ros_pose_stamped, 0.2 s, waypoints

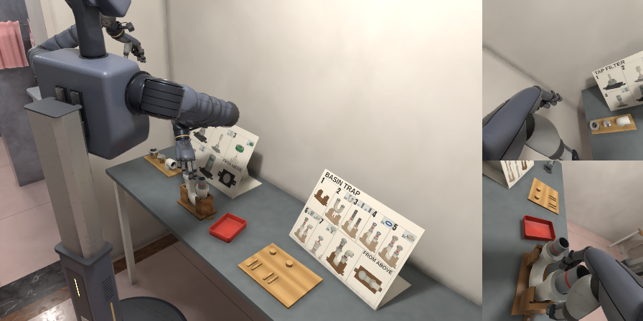R 393 -65 161, 0 1 -100, -68 -74 0, 62, tips 15 8 125, 24 85 126, 6 85 126, -10 41 66, -21 39 59. L 485 273 546, 0 0 -100, -100 0 0, 96, tips 15 12 123, 21 -106 124, 4 -106 125, -13 -107 122, -28 -104 102. Base. Camera -703 -885 1001, 77 41 -50, 48 -87 3
right_pose: {position: {x: 0.3929, y: -0.0651, z: 0.1608}, orientation: {x: -0.932, y: 0.362, z: 0.003, w: 0.003}}
right_gripper: {position: 0.0622}
right_thumb: {thumb_x: 0.0151, thumb_y: 0.0079, thumb_z: 0.1246}
right_index: {index_x: 0.0238, index_y: 0.0852, index_z: 0.1258}
right_middle: {middle_x: 0.0065, middle_y: 0.0850, middle_z: 0.1256}
right_ring: {ring_x: -0.0097, ring_y: 0.0405, ring_z: 0.0658}
right_little: {little_x: -0.0210, little_y: 0.0390, little_z: 0.0594}
left_pose: {position: {x: 0.4845, y: 0.2729, z: 0.5455}, orientation: {x: 0.707, y: -0.707, z: 0.000, w: 0.000}}
left_gripper: {position: 0.0960}
left_thumb: {thumb_x: 0.0151, thumb_y: 0.0120, thumb_z: 0.1231}
left_index: {index_x: 0.0211, index_y: -0.1057, index_z: 0.1242}
left_middle: {middle_x: 0.0040, middle_y: -0.1062, middle_z: 0.1253}
left_ring: {ring_x: -0.0125, ring_y: -0.1069, ring_z: 0.1215}
left_little: {little_x: -0.0281, little_y: -0.1044, little_z: 0.1022}
base: {forward: 0.0000, left: 0.0000, turn_left: 0.000}

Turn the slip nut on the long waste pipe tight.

right_pose: {position: {x: 0.3931, y: -0.0651, z: 0.1617}, orientation: {x: -0.980, y: 0.199, z: -0.002, w: -0.001}}
right_gripper: {position: 0.0628}
right_thumb: {thumb_x: 0.0151, thumb_y: 0.0080, thumb_z: 0.1246}
right_index: {index_x: 0.0238, index_y: 0.0862, index_z: 0.1258}
right_middle: {middle_x: 0.0065, middle_y: 0.0852, middle_z: 0.1257}
right_ring: {ring_x: -0.0097, ring_y: 0.0406, ring_z: 0.0658}
right_little: {little_x: -0.0208, little_y: 0.0389, little_z: 0.0594}
left_pose: {position: {x: 0.4844, y: 0.2726, z: 0.5455}, orientation: {x: 0.707, y: -0.707, z: 0.000, w: 0.000}}
